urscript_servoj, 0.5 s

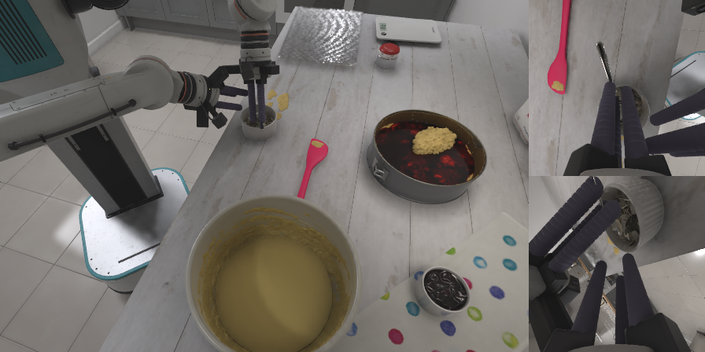R joints 83 -12 80 94 70 32 -121, 299 439 86, -20 79 -58, 58 -38 -72, 30. L joints 167 22 -49 138 73 -28 -133, 378 457 73, 41 -19 -89, -42 -91 0, 12. Torso joints 735. Camera 881 226 551, -56 26 -79, 46 89 -3
servoj([1.4469, -0.2008, 1.4029, 1.6388, 1.2191, 0.5566, -2.1124]) # right
rq_move(190) # right
servoj([2.9203, 0.3842, -0.8524, 2.4121, 1.2806, -0.4900, -2.3200]) # left
rq_move(229) # left
set_torso([0.735])

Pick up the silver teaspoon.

servoj([1.4428, -0.2170, 1.4030, 1.6155, 1.2283, 0.5550, -2.1234]) # right
servoj([2.8940, 0.3906, -0.8498, 2.4104, 1.3394, -0.4948, -2.3769]) # left
rq_move(235) # left
